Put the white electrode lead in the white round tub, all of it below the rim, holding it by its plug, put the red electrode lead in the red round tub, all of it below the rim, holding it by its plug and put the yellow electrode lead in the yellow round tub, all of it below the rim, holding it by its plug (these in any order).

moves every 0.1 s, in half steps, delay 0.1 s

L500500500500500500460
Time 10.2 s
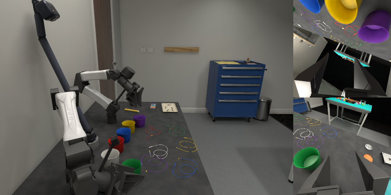C518 R499611384585544531545473415075 L492600519569557456532530590075

L522492496501498497460
L554478487502494495460
L589474477505492496477
L620468464507492497500
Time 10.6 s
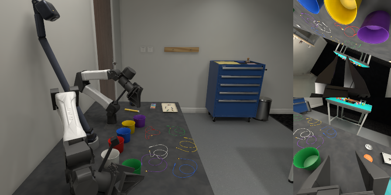C518 R499611384585544531545473415075 L494601518568559456532530590020

L643468456508494498500
L655476452511494499500
L655488449512496503500
L653504449517498507500
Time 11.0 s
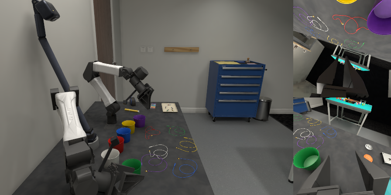C518 R499611384585544531545473415075 L510602512563567460529527592020

L647512449520500508500
L642520449522500514500
L635534453526502516500
L625550460530504521500
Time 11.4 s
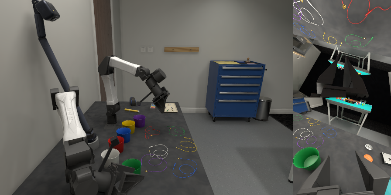C518 R499611384585544531545473415075 L528605505558574465528522593020

L612570466533506526500
L604588468536506529500
L593596468535506526500
L577598467530508521500
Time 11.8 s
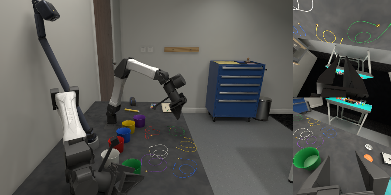C518 R499611384585544531545473415075 L552613497551582474527514595020

L549596477526508516500
L522592490520506515500
L504578500
L497558504
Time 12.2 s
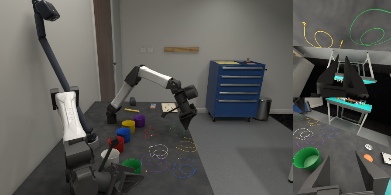C518 R499611384585544531545473415075 L561626492544588480528507596020

L499538503
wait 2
L504534489505506502500
L507540481
L511548477506508504500
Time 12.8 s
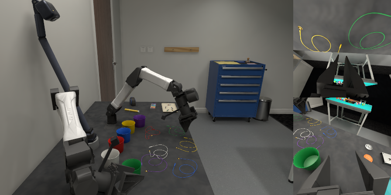C518 R499611384585544531545473415075 L561629493543589481528506596020

L515552475
L519542480504506500500
L517534485504504500500
L519532489504504500500
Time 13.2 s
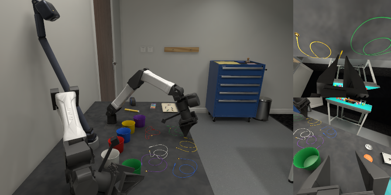C518 R499611384585544531545473415075 L561634491539590482530506595020

L519534489504504500500
L514532491
hold
L508524494504504500480
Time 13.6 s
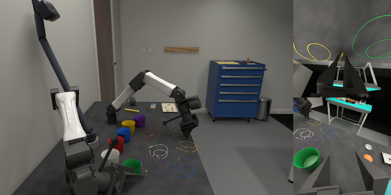C518 R499611384585544531545473415075 L562638490538591483530506595020

hold
hold
hold
hold
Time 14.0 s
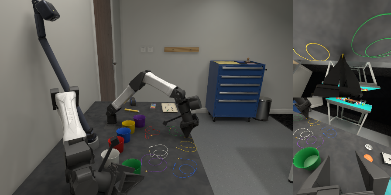C518 R499611384585544531545473415075 L562638491538591484530505595003

hold
L508496489497500493500
L509464487490496485500
L506418484485496474500
L498372481478496464500
L492326475472496456500
L493294461469498449500
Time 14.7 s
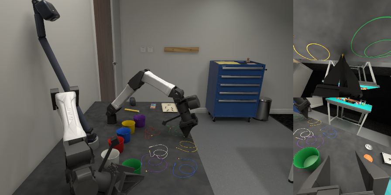C518 R499611384585544531545473415075 L562637491540590483529505596003

L487290451465500446500
L474308446466504452500
L459334447468506458500
L451350448469506464500
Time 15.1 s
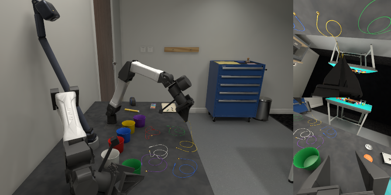C518 R499611384585544531545473415075 L559607487560574471531511594003

L451350448470508466500
L452342446467508465500
L454330447464508462500
L454324447463510460500
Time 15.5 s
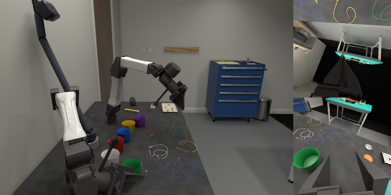C518 R499611384585544531545473415075 L552587481569560461537516591003

L452318447460510459500
L451312448460510459500
L449302454458512458500
L451288457455512457500
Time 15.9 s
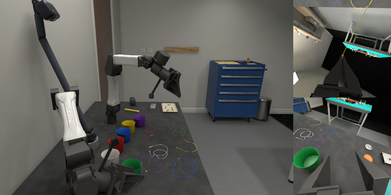C518 R499611384585544531545473415075 L545567474575543450545522587003

L453278467451510455500
L457280474452510456500
L463302478456508459500
L473332480462508467500
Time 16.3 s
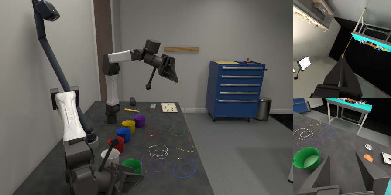C518 R499611384585544531545473415075 L541548469578525443551527581003

L481370483470506475500
L489404486476506483500
L493432486
L495456485
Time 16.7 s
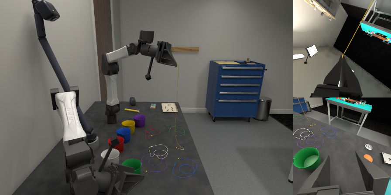C518 R499611384585544531545473415075 L538527468579505439557530576003

hold
L497478484
hold
hold
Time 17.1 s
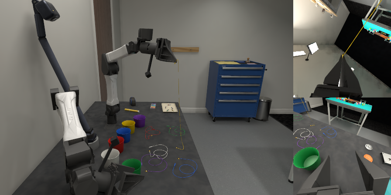C518 R499611384585544531545473415075 L538524468579502439558531575003

hold
hold
hold
hold
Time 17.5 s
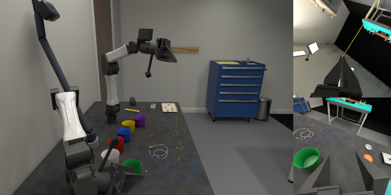C518 R499611384585544531545473415075 L538524468579502439558531575003

hold
hold
hold
hold
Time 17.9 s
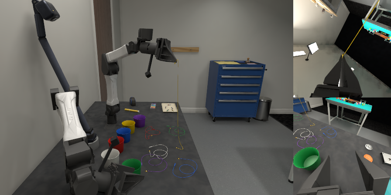C518 R499611384585544531545473415075 L538524468579502439558531575003

hold
hold
hold
hold
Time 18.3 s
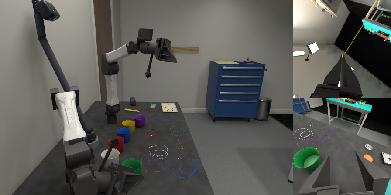C518 R499611384585544531545473415075 L538524468579502439558531575003

hold
hold
hold
hold
